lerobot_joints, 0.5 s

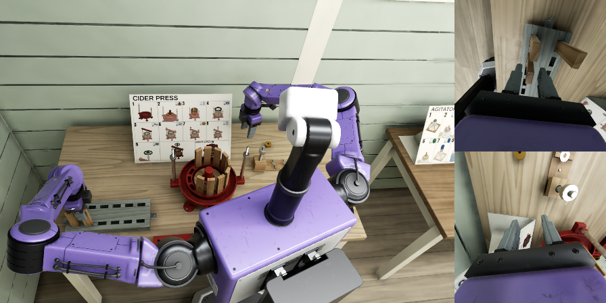R joints 107 37 50 80 89 76 102, 581 -259 163, 0 0 -100, -100 0 0, 45. L joints 122 65 28 94 -59 -68 -72, 480 440 125, 0 0 -100, 95 -33 0, 34. Torso joints 801. Base. Camera -198 320 1198, 53 -34 -78, -43 -90 9
{"right_j1.pos": 106.7, "right_j2.pos": 37.1, "right_j3.pos": 49.9, "right_j4.pos": 79.9, "right_j5.pos": 88.8, "right_j6.pos": 75.7, "right_j7.pos": 102.3, "right_grip.pos": 48, "left_j1.pos": 122.2, "left_j2.pos": 65.1, "left_j3.pos": 28.2, "left_j4.pos": 94.4, "left_j5.pos": -59.1, "left_j6.pos": -67.6, "left_j7.pos": -72.0, "left_grip.pos": 36, "t1.pos": 801.2, "forward.pos": 0.0, "left.pos": 0.0, "turn_left.pos": 0.0}

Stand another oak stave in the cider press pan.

{"right_j1.pos": 106.8, "right_j2.pos": 37.1, "right_j3.pos": 49.9, "right_j4.pos": 79.9, "right_j5.pos": 88.8, "right_j6.pos": 75.7, "right_j7.pos": 102.3, "right_grip.pos": 48, "left_j1.pos": 121.5, "left_j2.pos": 64.9, "left_j3.pos": 28.3, "left_j4.pos": 94.0, "left_j5.pos": -59.1, "left_j6.pos": -66.9, "left_j7.pos": -72.4, "left_grip.pos": 36, "t1.pos": 801.2, "forward.pos": 0.0, "left.pos": 0.0, "turn_left.pos": 0.0}
